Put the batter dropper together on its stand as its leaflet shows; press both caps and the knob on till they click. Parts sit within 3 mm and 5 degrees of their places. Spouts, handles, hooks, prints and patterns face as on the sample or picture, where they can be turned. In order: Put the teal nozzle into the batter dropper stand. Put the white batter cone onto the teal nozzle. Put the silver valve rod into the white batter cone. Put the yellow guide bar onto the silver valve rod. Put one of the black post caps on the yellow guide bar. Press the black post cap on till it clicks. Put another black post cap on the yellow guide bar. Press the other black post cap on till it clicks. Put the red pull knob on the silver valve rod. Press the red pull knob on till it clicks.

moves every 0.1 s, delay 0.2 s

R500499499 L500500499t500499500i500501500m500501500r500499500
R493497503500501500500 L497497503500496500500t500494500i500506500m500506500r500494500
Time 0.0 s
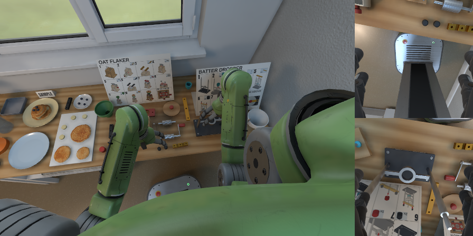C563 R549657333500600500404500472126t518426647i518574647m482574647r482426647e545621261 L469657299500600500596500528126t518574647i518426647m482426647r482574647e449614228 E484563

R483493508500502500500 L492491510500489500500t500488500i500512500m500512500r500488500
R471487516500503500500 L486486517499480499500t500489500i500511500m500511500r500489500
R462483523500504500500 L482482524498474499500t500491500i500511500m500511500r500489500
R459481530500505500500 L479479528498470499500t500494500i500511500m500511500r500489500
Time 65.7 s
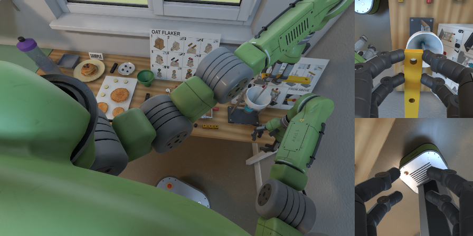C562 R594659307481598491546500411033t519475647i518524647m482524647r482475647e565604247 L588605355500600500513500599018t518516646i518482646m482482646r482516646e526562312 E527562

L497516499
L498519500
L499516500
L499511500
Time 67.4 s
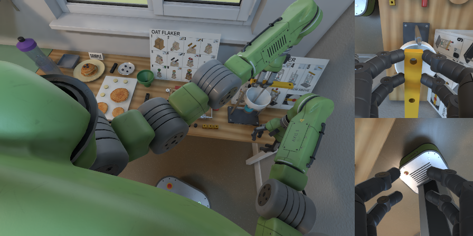C562 R594659307482598491546500411033t519475647i518525647m482524647r482475647e565604247 L585621362500600500512500599018t518516646i518482646m482482646r482516646e525572315 E527562

L498503500
hold
hold
L498499499
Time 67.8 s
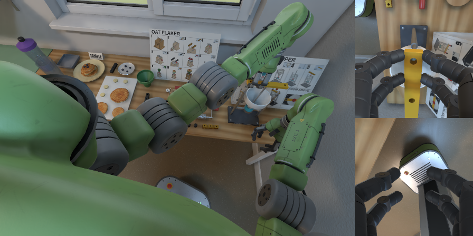C562 R594659307482598491546500411033t519475647i518525647m482524647r482475647e565604247 L583624364500600500512500599018t518516646i518482646m482482646r482516646e524575316 E527562

hold
L498501499500500499500
L498503498
L498505498500499499500
L499505499
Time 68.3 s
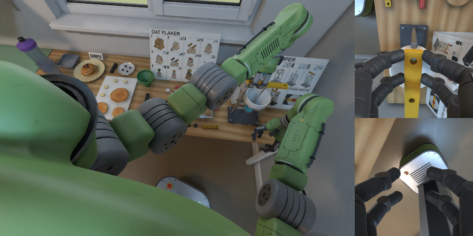C562 R594659307482598491546500411033t519475647i518524647m482524647r482475647e565604247 L583625364500600500512500599018t518516646i518482646m482482646r482516646e523576316 E527562

L499504499
L498503499
L498504499
L499504500
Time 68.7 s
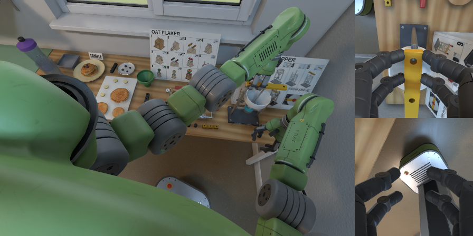C562 R594659307482598491546500411033t519475647i518525647m482524647r482475647e565604247 L584628363501600500511500599018t518516646i518482646m482482646r482516646e523577316 E527562

L499504500
L498504500
L498504500
L499504500
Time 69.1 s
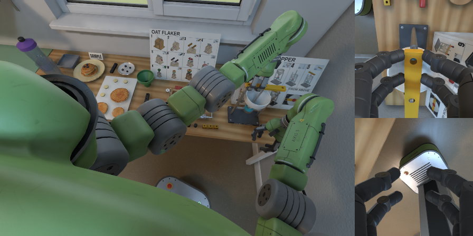C562 R594659307482598491546500411033t519475647i518525647m482524647r482475647e565604247 L584630364501600500511500599018t518516646i518482646m482482646r482516646e523579316 E527562

L499504500
L498504499
L498504499
L498504499
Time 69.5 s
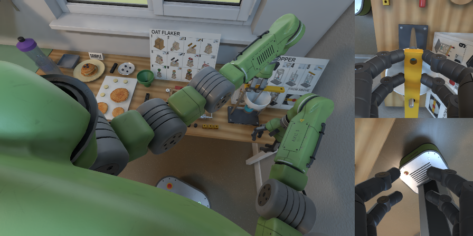C562 R594659307482598491546500411033t519475647i518525647m482524647r482475647e565604247 L584632364501600500511500599018t518516646i518482646m482482646r482516646e523579316 E527562

L498504499
L498505499
L498505499
L498504499
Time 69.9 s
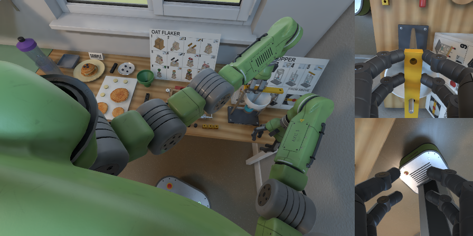C562 R594659307482598491546500411033t519475647i518525647m482524647r482475647e565604247 L584635364501600500511500599018t518516646i518482646m482482646r482516646e523581316 E527562

L498504499
L498504499
L498504499
L498504499
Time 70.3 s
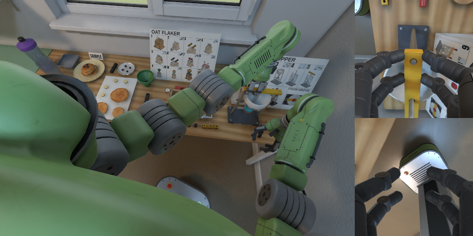C562 R594659307482598491546500411033t519475647i518525647m482524647r482475647e565604247 L584637364501600500511500599018t518516646i518482646m482482646r482516646e523582316 E527562

L498504499
L498504499
hold
hold
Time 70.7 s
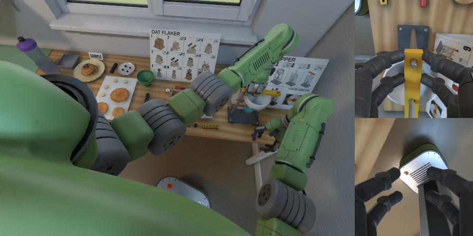C562 R594659307482598491546500411033t519475647i518525647m482524647r482475647e565604247 L584639364501600500511500599018t518516646i518482646m482482646r482516646e523583316 E527562

hold
Lt500493498i500512496m500512496r500488496
Lt500500501i500501500m500501500r500499500
Lt500501500i500499500m500499500r500501500
Lt500501500i500498500m500499500r500501500
Lt500502499m500498499r500501499
Lt500502500i500498500m500498500r500502500
Lt500506500i500494500m500493500r500508500
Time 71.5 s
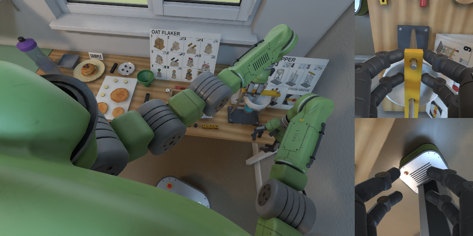C562 R594659307482598491546500411033t519475647i518525647m482524647r482475647e565604247 L584639364501600500511500599023t518519647i518480646m482479646r482518646e523583316 E527562

Lt500506500m500495500r500507500
Lm500497500r500505500
Li500499500
hold
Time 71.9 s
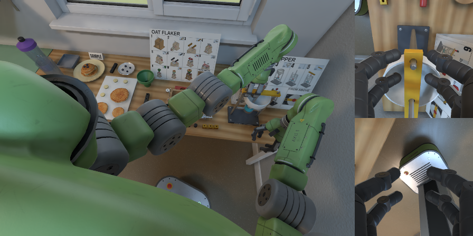C562 R594659307482598491546500411033t519475647i518525647m482524647r482475647e565604247 L584639364501600500511500599035t518525646i518474646m482474646r482525646e523583316 E527562

hold
L498489499t500505500i500495500m500495500r500506500
L498479499
L498473499t500504500
L498471499
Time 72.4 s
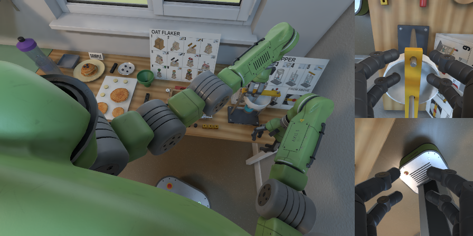C562 R594659307482598491546500411033t519475647i518525647m482524647r482475647e565604247 L584636364501600500511500599040t518528646i518472647m482472646r482528646e523583316 E527562

L497468499500496500500
L492469499500490499500
L478474500500481498500
L462480501500474497500
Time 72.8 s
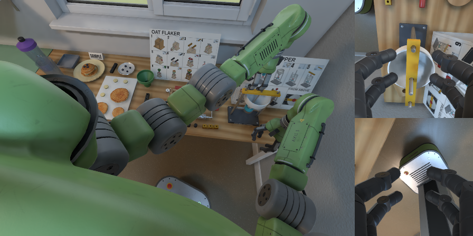C562 R594659307481598491546500411033t519475647i518524647m482524647r482475647e565604247 L583624364501600501507499600045t518531646i518469647m482469646r482531646e523576316 E527562

L452489502500470496500
L448498502500469497500
L447504501501468497500
R497500500 L448508501501468497500
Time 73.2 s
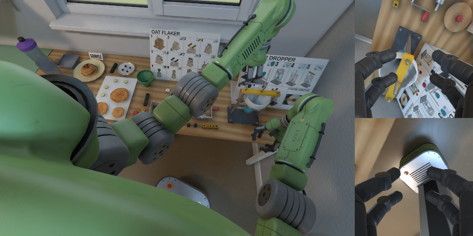C562 R594659307481598491546500411033t519475647i518525647m482524647r482475647e565604247 L568617365507600503468499595045t518531646i518469647m482469646r482531646e513582314 E527562

R488503503501499499500 L449511501501468498500
R477506508501497498500 L450512501502468499500
R464510513501496497500 L450513501502468499500
R455513516502496497500 L449515501502468498500
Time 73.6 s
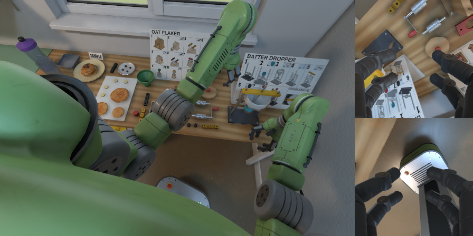C562 R589660309483598491548500412033t519475647i518525647m482524647r482475647e563606247 L543621366509599511424500564045t518531646i518469647m482469646r482531646e495596307 E527562

R451514518502495497500 L449517502503468499500
R452514519502495497500 L451517501503468500500
R452514519503495497500 L452518501503468500500
R452514518503495497500 L452519501504468501500
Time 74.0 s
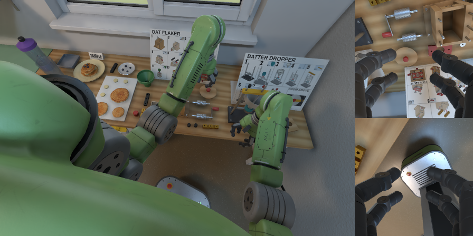C562 R572665316488599492554499416033t519475647i518525647m482524647r482475647e559610247 L525626367506598518404500528045t518531646i518469646m482469646r482531646e486604302 E527562

R452515518503495497500 L453520500504468501500
R453515518503495497500 L454520500503468501500
R453515519503495498500 L454521500503468502500
R453515519504495498500 L454521501503468503500
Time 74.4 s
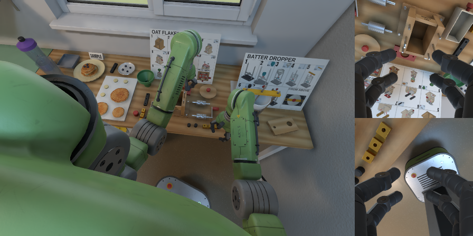C562 R548673326495600494561499421033t519475647i518525647m482524647r482475647e551615252 L501636368494597523404501474045t518531646i518469647m482469646r482531646e476616295 E527562

R454515520504496498500 L455522501503468503500
R455515521503496498500 L456523500503468503500
R457514522503496498500 L457523500503469503500
R461513522 L457524500503469503500
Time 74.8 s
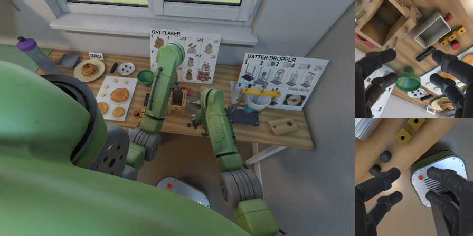C562 R528680335499600498566499425033t519475647i518525647m482524647r482475647e544617260 L481646368480596521427500431045t518531646i518469646m482469646r482531646e472624292 E527562

R471510519 L458525500502468504500
R483506514 L459525500502469504500
R493502507 L459526500501473504500
R499500501 L459527499501479503500
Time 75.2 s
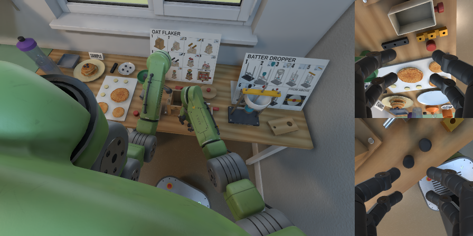C562 R515685343500600499568499426033t519475647i518525647m482524647r482475647e537614270 L462657368467594512467500405045t518531646i518469647m482469646r482531646e469630292 E527562

L459527499501488502500
L462525499
L470520499
L481513499
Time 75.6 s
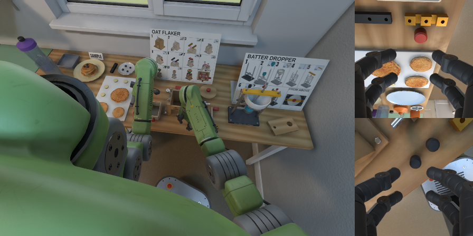C562 R514685344500600500568500426033t519475647i518525647m482524647r482475647e537614270 L444669369463593504488500401045t518531646i518469647m482469646r482531646e464635292 E527562

L491506499
hold
hold
hold
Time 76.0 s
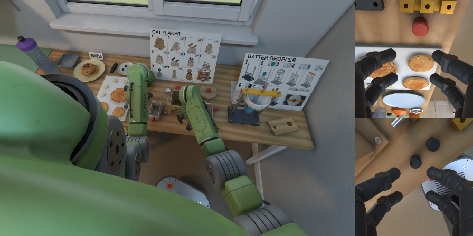C562 R515685344500600500568500426033t519475647i518525647m482524647r482475647e537614270 L438673369463593505487500401045t518531646i518469646m482469646r482531646e463636291 E527562

hold
hold
L501499498
L502499498
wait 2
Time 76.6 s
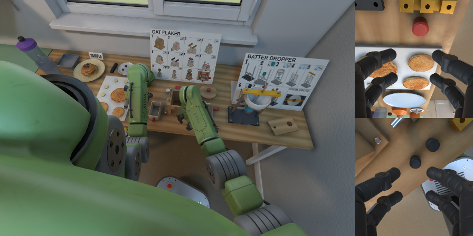C562 R514685344500600500568500426033t519475647i518525647m482524647r482475647e537614270 L439673368463593505487500401045t518531646i518469646m482469646r482531646e463636291 E527562

hold
R501507498500499500500
R502516498
R502519498
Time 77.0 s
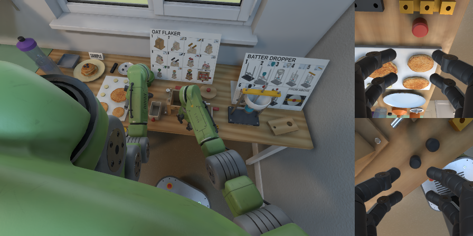C562 R515687344500600500568500427033t519475647i518525647m482524647r482475647e537615270 L439673369463593505487500401045t518531646i518469646m482469646r482531646e463636291 E527562

R501518499501500500500
R501516498
R500511498
R500504499
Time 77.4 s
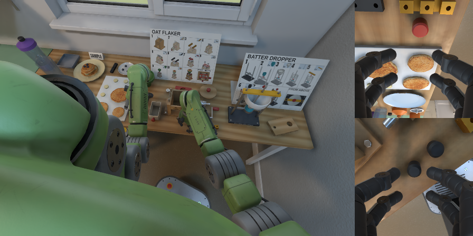C562 R515694343500600500568500427033t519475647i518525647m482524647r482475647e537616271 L439673368463593505487500401045t518531646i518469646m482469646r482531646e463636291 E527562

hold
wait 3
R501500499
hold
R501499499
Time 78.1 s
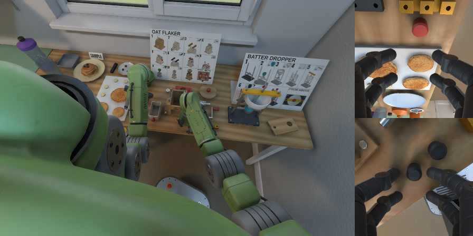C562 R515696343500600500568500427033t519475647i518525647m482524647r482475647e537617271 L439673368463593505487500401045t518531646i518469646m482469646r482531646e463636291 E527562

hold
hold
Rt500504500i500497500m500497500r500503500
Rt500510500i500491500m500492500r500509500
Rt500513500i500488500m500488500r500512500
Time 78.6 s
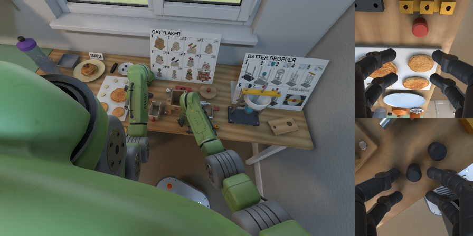C562 R515696344500600500568500427033t519475647i518524647m482524647r482475647e537617271 L439673368463593505487500401045t518531646i518469647m482469646r482531646e463636291 E527562

Rt500503499i500497499m500497499r500503499
Rt500507497i500490496m500490496r500510496
Rt500512494i500482492m500484493r500516493
Rt500517493i500477490m500479491r500521491
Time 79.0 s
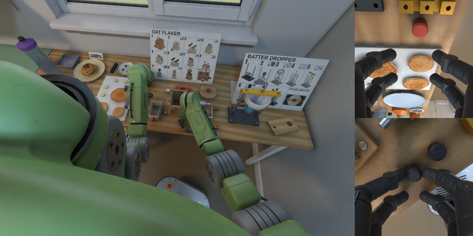C562 R515696344500600500568500427017t519484647i518517647m482516646r482484646e537617271 L439673368463593505487500401045t518531646i518469646m482469646r482531646e463636291 E527562

Rm500486493r500514493
Rm500488495r500512494
Ri500477490m500489495
hold
R501497498
R501489498
R503479497
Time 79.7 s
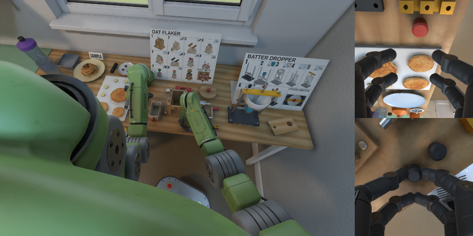C562 R515696343500600500568500427014t519486646i518516646m482506642r482494642e537617271 L439673368463593505487500401045t518531646i518469646m482469646r482531646e463636291 E527562

R508469494500501500500
R514464490
R521460489500501500500
R527457489499502500500
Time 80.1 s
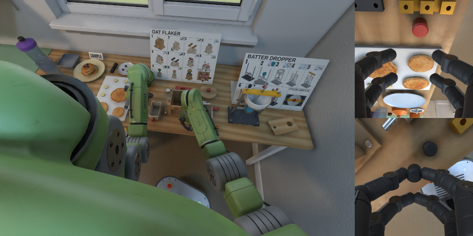C562 R517688342500600500568500426014t519486646i518516646m482506642r482494642e538616268 L439673368463593505487500401045t518531646i518469646m482469646r482531646e463636291 E527562

R532456493499502500500
R534457498499502500500
R534458504
R535459508499501499500
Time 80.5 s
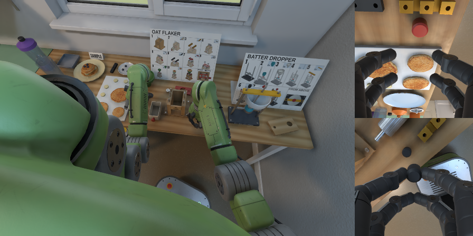C562 R530667339499600501566501425014t519486646i518516646m482506642r482494642e544612263 L439673369463593505487500401045t518531646i518469646m482469646r482531646e463636291 E527562

R535460512499502499500
R535462514
R536462517500502500500
R537465518
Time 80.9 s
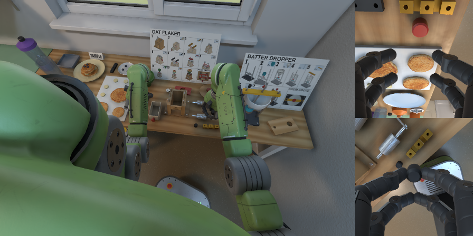C562 R545650343500600500564500423014t519486646i518515646m482506642r482494642e549602268 L439673369463593505487500401045t518531646i518469646m482469646r482531646e463636291 E527562

R539467520500502499500
R539470520
R538475520
R535481517
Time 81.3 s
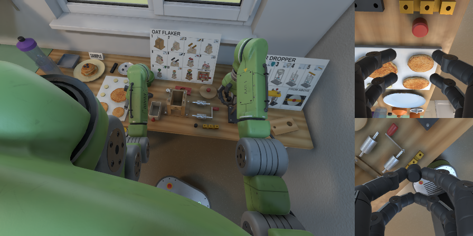C562 R559637351500600500562500422014t519486646i518515646m482506642r482494642e554593276 L439673369463593505487500401045t518531646i518469647m482469646r482531646e463636291 E527562

R528488512
R519494507
R509497503
hold
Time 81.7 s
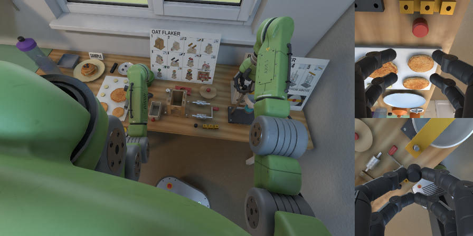C562 R575628359500600499562499421014t519486646i518515646m482506642r482494642e562582285 L438673368463593505487500401045t518531646i518469646m482469646r482531646e463636290 E527562

R501499498
hold
hold
hold
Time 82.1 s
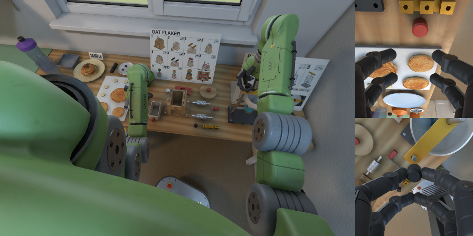C562 R576628360500600500562500421014t519486646i518515646m482506642r482494642e562582285 L438673368463593505487500401045t518531646i518469646m482469646r482531646e463636291 E527562

R501501499
R502502500
R503502501
R504503501
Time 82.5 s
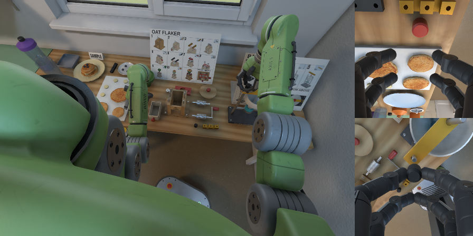C562 R576629360500600500562500421014t519486646i518515646m482506642r482494642e562583285 L438673368463593505487500401045t518531646i518469646m482469646r482531646e463636291 E527562

R504504500
R503503500
R503503500
R502504500
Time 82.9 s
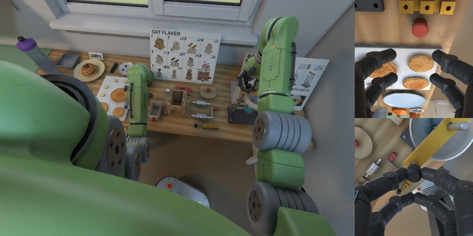C562 R578630361500600500562500421014t519486646i518515646m482506642r482494642e563583286 L438673368463593505487500401045t518531646i518469647m482469646r482531646e463636290 E527562

R501504499
R500504498
R500505498
R500505499
